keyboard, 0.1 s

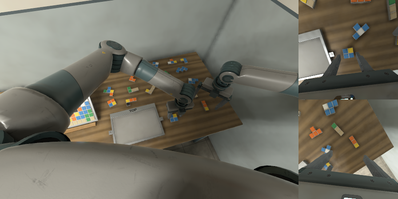R 324 652 333, 0 100 0, 86 0 -52, 128. L 153 720 273, -1 100 -1, 98 1 18, 62. Base. Head 9 62. Camera 770, 0 88 47, 100 0 0

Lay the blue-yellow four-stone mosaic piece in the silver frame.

L> f1
